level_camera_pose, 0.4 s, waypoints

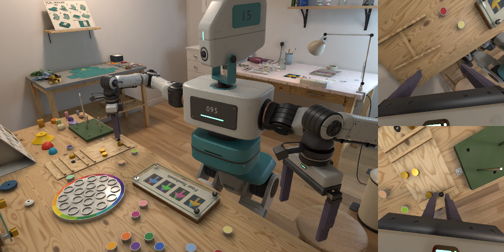R -364 571 1132, 0 100 -1, -15 1 99, 26. L 270 492 500, 0 100 1, -31 -2 95, 128. Base. Camera 617, -1 43 90, 100 3 0
R409643533500600499485501599026 L567623375500600501469498595128 B500500500

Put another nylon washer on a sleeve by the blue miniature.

R409648533500600500485500599026
